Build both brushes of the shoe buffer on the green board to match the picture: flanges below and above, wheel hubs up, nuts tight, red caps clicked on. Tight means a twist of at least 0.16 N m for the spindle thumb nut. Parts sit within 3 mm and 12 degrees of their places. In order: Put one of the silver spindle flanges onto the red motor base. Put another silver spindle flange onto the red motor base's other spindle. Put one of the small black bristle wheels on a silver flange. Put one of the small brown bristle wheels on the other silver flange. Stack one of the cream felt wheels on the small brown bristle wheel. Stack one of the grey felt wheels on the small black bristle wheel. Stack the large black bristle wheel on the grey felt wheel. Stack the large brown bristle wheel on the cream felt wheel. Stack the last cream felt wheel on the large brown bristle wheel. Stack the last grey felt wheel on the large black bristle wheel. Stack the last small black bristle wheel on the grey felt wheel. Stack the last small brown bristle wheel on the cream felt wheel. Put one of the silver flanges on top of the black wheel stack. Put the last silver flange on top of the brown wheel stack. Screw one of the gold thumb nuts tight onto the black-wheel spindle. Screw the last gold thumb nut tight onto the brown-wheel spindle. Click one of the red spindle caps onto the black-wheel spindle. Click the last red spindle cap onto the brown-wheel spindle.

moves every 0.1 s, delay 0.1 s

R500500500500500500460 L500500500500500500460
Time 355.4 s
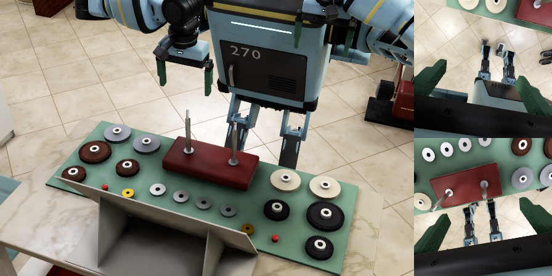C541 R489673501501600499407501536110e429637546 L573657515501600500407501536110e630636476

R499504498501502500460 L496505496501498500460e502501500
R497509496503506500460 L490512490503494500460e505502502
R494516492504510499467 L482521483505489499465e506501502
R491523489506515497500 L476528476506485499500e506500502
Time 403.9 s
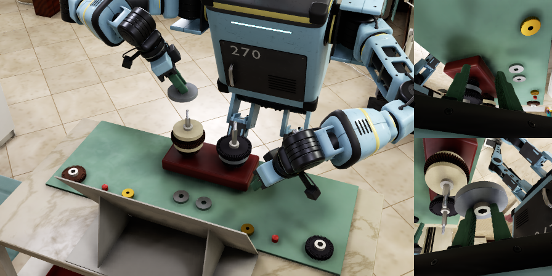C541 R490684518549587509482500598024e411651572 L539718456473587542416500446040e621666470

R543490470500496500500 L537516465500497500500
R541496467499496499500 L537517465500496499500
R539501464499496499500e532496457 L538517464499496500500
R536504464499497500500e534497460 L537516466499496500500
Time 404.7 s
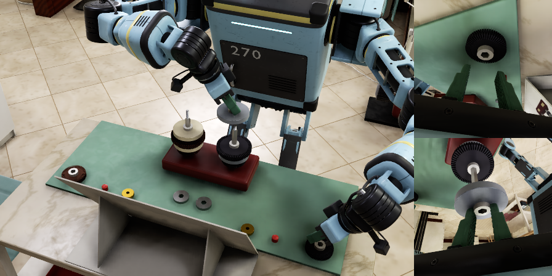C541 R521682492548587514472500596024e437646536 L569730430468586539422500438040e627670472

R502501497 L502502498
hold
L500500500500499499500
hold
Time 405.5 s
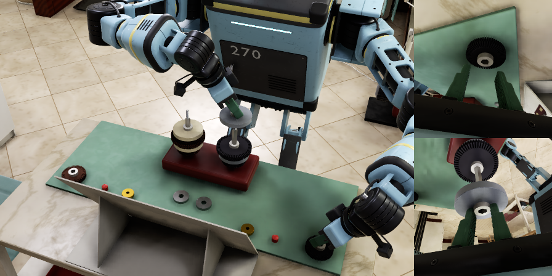C541 R522684492548587514471500596024e439647534 L570732429469587539422500437040e627671472

R500516500 L500505500
R500520501 L500505500
R500523501 L500505500
R500522500 L499505500
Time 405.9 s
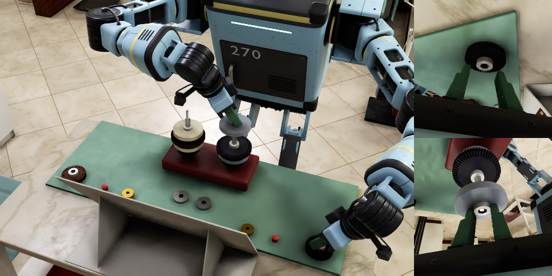C541 R522692492548587514471500596024e438651534 L570734429469587539422500437040e626672472

R500520500 L500505500
R500519500e499507500 L500505500
R500518501e499506500 L500504500
R500514501500499500500e500506500 L500502500
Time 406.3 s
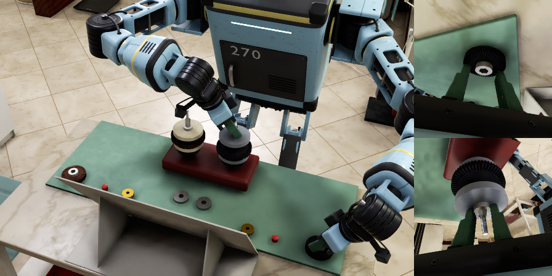C541 R522701492548587514472500596024e437655534 L570736429469587539422500437040e626673472

R500509501 L500501500
hold
hold
hold
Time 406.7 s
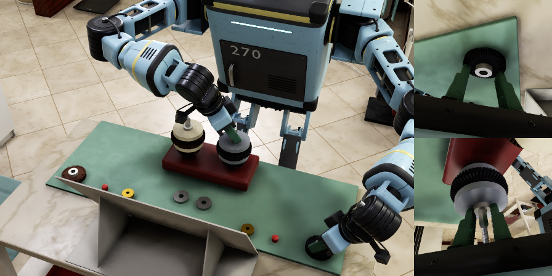C541 R522705492548587514471500596024e437657534 L570737429469587539422500437040e625673472

R500500501500500500516 L500499500500500500460
hold
hold
hold
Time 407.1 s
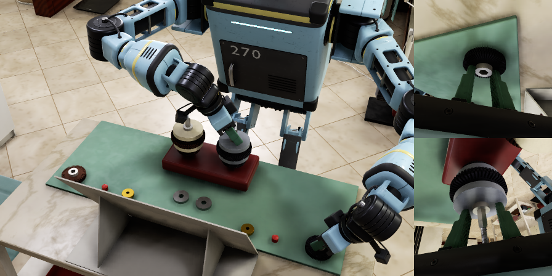C541 R522705492548587514471500596040e437657534 L570736429469587539422500437024e625673472

hold
hold
R495490498 L500491501
R488482496500501500500 L498481503499499501500
R477482492 L492472510
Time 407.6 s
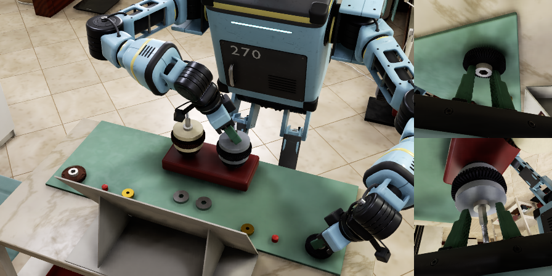C541 R520702491548587514471500596040e437656534 L569734429469587539422500437024e626673472

R467488489500502500500 L485469520501499500500
R457495487 L480466526501498500500
R450503487501502500500 L478465529501498500500
R447510489501502500500 L477465529501498500500
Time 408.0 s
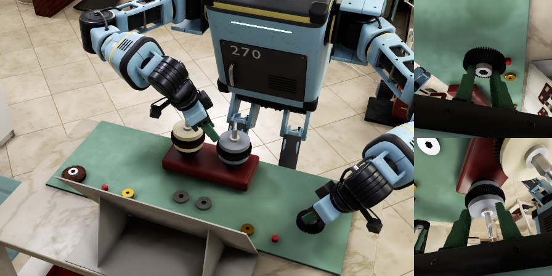C541 R504698486549586513473500596040e432655539 L563720438467587537424499435024e632667473

R447512492500502500500e484504517 L477467530501498500500
R447514495500502501500 L477468530500498500500
R448514498500502501500 L476468531500498500500e500484500
R448516502 L475468532501498500500
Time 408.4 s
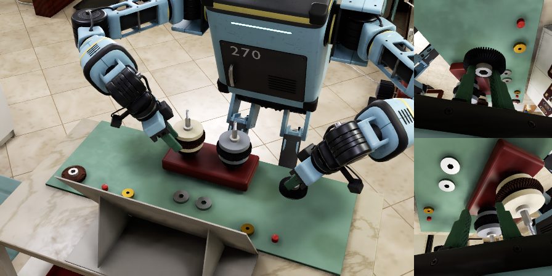C541 R481703483549586512477500597040e425658546 L552705451467587536426499433024e635662474

R448517505500502500500 L475470532501498500500
R448518507 L474473533501498500500
R448517508500502501500 L473475534500498501500
R449517509500502501500 L472478536500498501500
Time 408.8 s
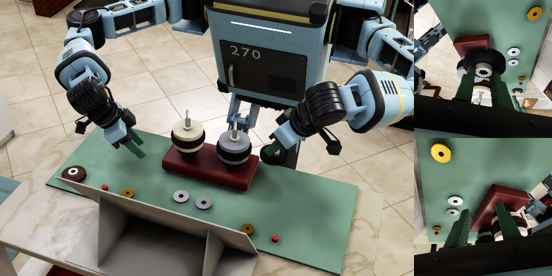C541 R458710485550586510479500598040e419662555 L540693465465587535429500430024e632655473

R450517509500502500500 L472482536501497500500e484486497
R449517507500502500500 L471489537
R448517505e500503501 L470495537500498500500
R449518502500502501500 L474499532500498500500
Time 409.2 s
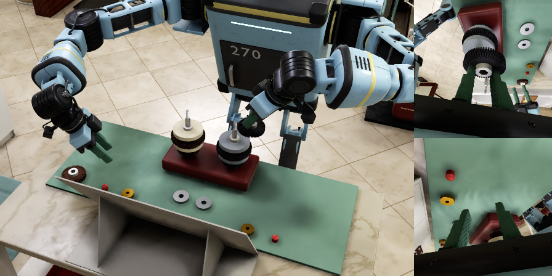C541 R435718489550586509482501598040e416665560 L528686481464587534431500428024e625650472

R452518500 L481503525
R460518499501501501500 L488504515501499501500
R470514497501501501500 L494502507
R483510497 L498501502500500500500
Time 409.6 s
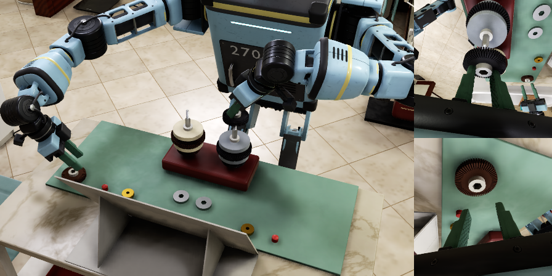C541 R415725489550586508484500599040e419668555 L520687491463587534433500426024e617648471

R493506499 L500500501
R498503499
hold
hold
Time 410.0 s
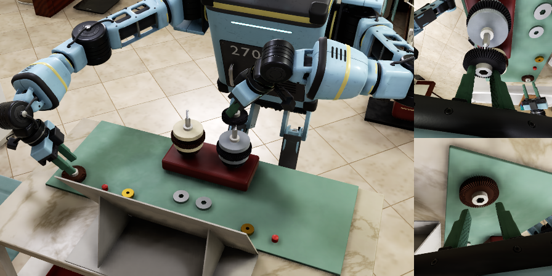C541 R412728488550586508485500599040e423670550 L520687491463587533433500426024e617648470

hold
R500502500499501500500 L501504500500499500500
R500504499 L502508501
R500505499 L501513501
